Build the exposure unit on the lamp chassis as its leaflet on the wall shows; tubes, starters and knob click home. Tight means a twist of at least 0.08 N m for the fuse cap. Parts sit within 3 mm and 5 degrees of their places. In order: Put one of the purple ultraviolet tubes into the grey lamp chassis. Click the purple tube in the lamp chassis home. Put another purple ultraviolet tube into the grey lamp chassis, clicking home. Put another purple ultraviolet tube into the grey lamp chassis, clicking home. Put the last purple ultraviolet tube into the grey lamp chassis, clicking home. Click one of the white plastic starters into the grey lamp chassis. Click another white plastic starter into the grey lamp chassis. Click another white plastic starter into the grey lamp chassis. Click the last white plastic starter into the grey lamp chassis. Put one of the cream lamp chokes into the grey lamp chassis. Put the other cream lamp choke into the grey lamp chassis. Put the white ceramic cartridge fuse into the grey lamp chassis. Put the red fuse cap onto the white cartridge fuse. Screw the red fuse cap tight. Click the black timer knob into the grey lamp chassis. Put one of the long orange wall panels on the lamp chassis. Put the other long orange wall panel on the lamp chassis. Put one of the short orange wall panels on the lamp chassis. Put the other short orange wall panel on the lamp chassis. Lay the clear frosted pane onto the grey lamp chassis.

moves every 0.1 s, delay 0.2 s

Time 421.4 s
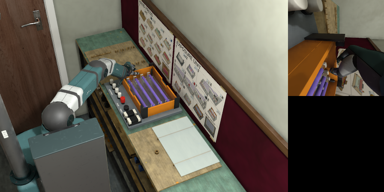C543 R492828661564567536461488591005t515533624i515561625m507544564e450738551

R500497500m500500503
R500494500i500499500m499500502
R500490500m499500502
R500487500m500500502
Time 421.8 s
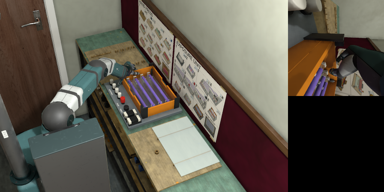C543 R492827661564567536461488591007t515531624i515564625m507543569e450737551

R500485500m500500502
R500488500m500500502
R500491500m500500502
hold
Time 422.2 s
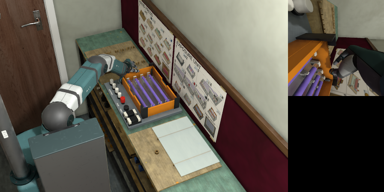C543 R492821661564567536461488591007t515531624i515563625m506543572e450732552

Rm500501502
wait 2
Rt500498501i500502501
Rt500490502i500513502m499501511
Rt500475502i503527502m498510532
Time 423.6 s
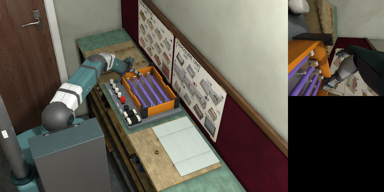C543 R492820661564567536461488591096t515488623i524606624m506605625e450729552

R500494499
R501488497t500501500i500499500m500498500
R503481489502502502500
R506477479503504503500t500503501i500497501m500496500
R510481467505506504500
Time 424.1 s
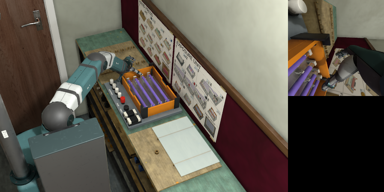C543 R492818661564567536461488591096t515488623i524605625m506606625e450726552

R513489457506508506500t500505501i500495501m500496500
R515495450507509507500t500507502i500497501m500499501
R516499447508510507500t500504500i500497500m500496500
R517500446508510506500t500502500i500499500m500498500
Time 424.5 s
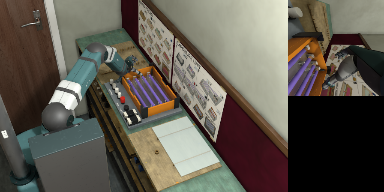C543 R495810648563569536470479593095t515492624i524601626m506602625e453711549

R517501446508510506500t500505501i500498500m500497500
R517501446508511506500t499503500i500497500m500495500
R517501446508511506500
R517500446509511506500t500500499i500498499m500495500
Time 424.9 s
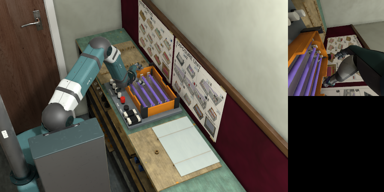C543 R501809626562570535486466593087t516497625i524598626m506599625e458701544

R517501446509511506500t500501499i500498499m500495500
R518501446509511505500t500503500i500497500m500495500
R518501446510512505500t500504500i500495500m500495500
R517501446510512505500t500504500i500495500m500495500
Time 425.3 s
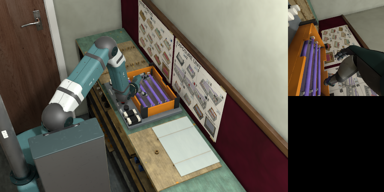C543 R507810604560571535503453588079t515500625i524594625m506592625e465698538

R516501446510512505500t500508500i500496500m500495500
R516501445510512504500t500504500i500495500m500496500
R517501445510513504500t500504500i500495500m500495500
R517502446510513503500t500503500i500495500m500496500
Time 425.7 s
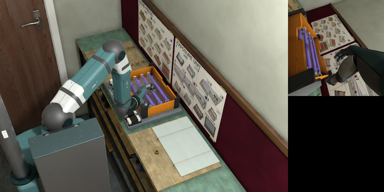C543 R513809581561571535522442579067t515505625i524589625m506586625e473699533

R516502446510513503500t500503500i500495500m500495500
R516501445511513502500t500504500i500495500m500496500
R516501445511514502500t500508500i500495500m500495500
R516502446511514502500t500504500i500495500m500496500
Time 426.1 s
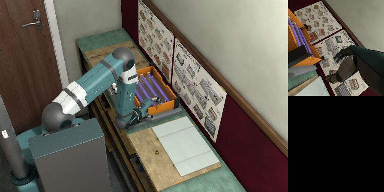C543 R519810559563569535538433564057t515510625i524582625m506580626e483703525

R515504447511514501500t500504500i500495500m500495500
R514509451510513500500t500504500i500495500
R512515456509512500500t500504500i500496500m500497500
R510523465507509500500t500505500i500497500
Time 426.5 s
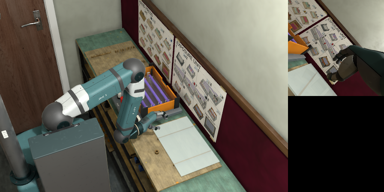C543 R525810537568566533551426543045t515516625i524576625m506575625e494710514

R507529474505507499500t500502500m500498500
R505531483503505499500t500506499i500496499m500496499
R503530490t500502500i500499500m501500500
R501524496m500501500
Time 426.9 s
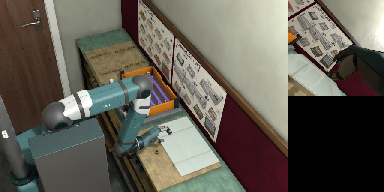C543 R530819522572562530556422528036t515520625i523572625m506571625e501723505

R500516498
R500508499i500501500
hold
hold
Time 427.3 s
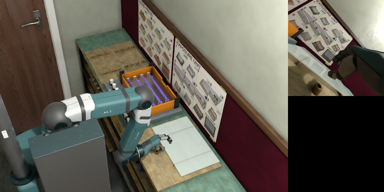C543 R530829520574561529556421526033t515523625i524571625m506571625e502734504

hold
hold
R500503501501500500500
R500507501
R500509501
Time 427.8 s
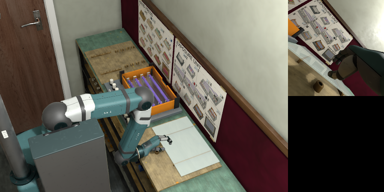C543 R530830519573561529556421526034t515522625i524571625m506571625e502735503

R500510500500500501500
R501509500
R501506500
R502506501
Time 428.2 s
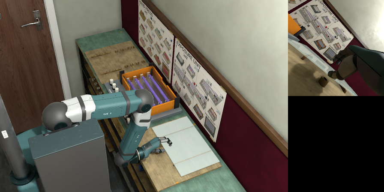C543 R531834520573562530556421525034t515522625i524571625m506571625e501738503

R503507502
R505506503
R507503503
R509501504
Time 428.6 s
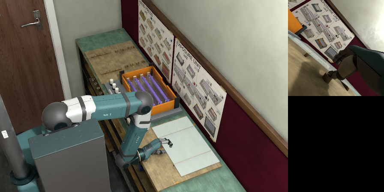C543 R532837520573562530556421525034t515523625i524571625m506571625e501741503

R510500504
R511500505t500499500
R511500505
R510500505t500498500
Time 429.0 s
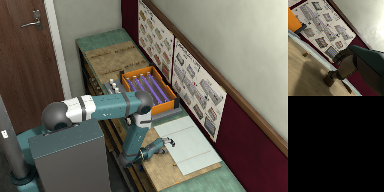C543 R535837522573562530557421525033t515523624i524571625m506571625e501740503

R509500504
R508501504
R507501503
R506500503t501499500
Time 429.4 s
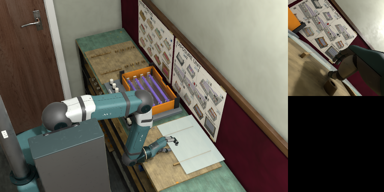C543 R539837524573562530556421525034t515522624i524571625m506571625e501739504

R507500503
R507499503
R506496502
R504492502t501501500
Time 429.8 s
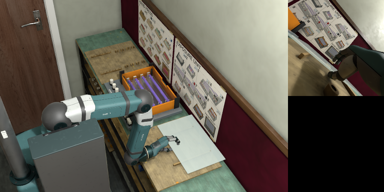C543 R541837525573562530557422525035t515521624i524571625m506571625e501739504

R504490502
R505491502t500504500
R506492502
R505494502t500505500
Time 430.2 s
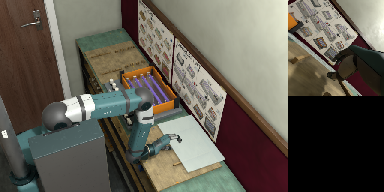C543 R543834525573562530556421525037t516519624i524571625m506571625e501736504

R504496502
Rt500504500
R501499501t499504500
Rt499502500i500495500m500495500
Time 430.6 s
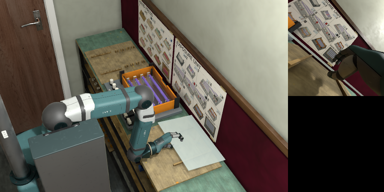C543 R545832526573562530556421525035t516521625i524571625m506571625e501733504

Rt500501500
Ri500495500m500495500
Rt500501500i500495500m500495500
Ri500495500m500495500
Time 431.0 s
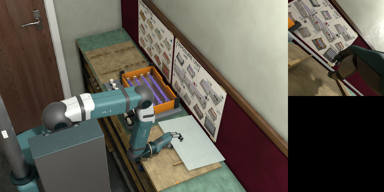C543 R545831526573562530556421525031t515521625i524567625m506567625e501733504

Ri500495500m500495500
Ri500495500m500495500
Ri500495500m500495500
Ri500495500m500495500
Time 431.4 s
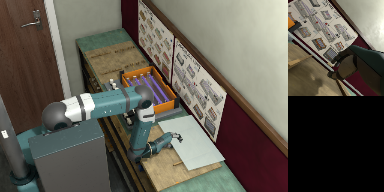C543 R545831526573562530556421525026t515520625i524561625m506561625e501733504

Ri500495500m500495500
Ri500494500m500495500
Rt500505500m500497500
Rt501510499i500499499m500499499
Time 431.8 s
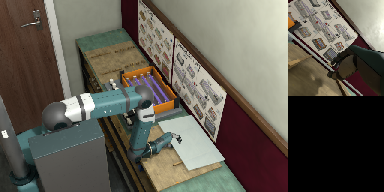C543 R545831526573562530556421525020t515520625i524555626m506554626e501733504

Rt501515497i499498498m500497498
Rt502520495i498496497m500495496
Ri499495498
Rt501513496i499493498m499493497
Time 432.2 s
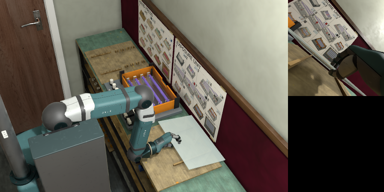C543 R545831526573562530556421525007t515529624i523551624m506551624e501733504

Rt501512497
hold
R501500500500500501500
hold
R500500500
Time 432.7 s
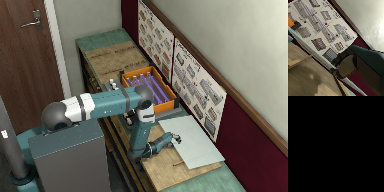C543 R545831526573561530556421525004t515531623i523550624m506551624e501733504

R497499498
R492496496
R486490493
R483483492499500502500
R487476494498500503500
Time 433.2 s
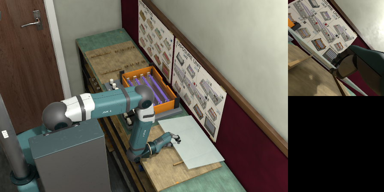C543 R544830526573561530556421525004t516532623i523550625m506551624e501733504

R494472497498500505500
R501469500497500506500t501513496i498492497m500492497
R508468503497500508500
R514469506496500509500t501514496
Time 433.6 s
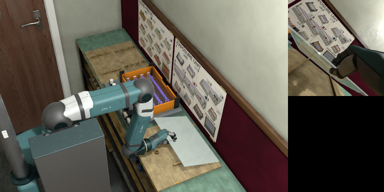C543 R539822523571564529559424526002t516532623i523549624m506549624e501722504

R517470508496500509500
R518472509496500509500t501515496
R520473509496500509500
R521476509496500509500
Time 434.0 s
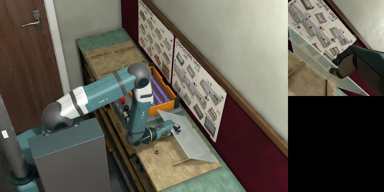C543 R543809525562574525568433530001t516532624i523548624m507548624e497701502

R520478509497500508500
R516483507497500506500
R511488505498500504500
hold
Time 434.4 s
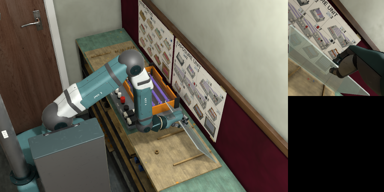C543 R552800529552583521575444533000t516533624i524548624m507548625e491685499

R501497500
hold
hold
Ri498493497m498492495
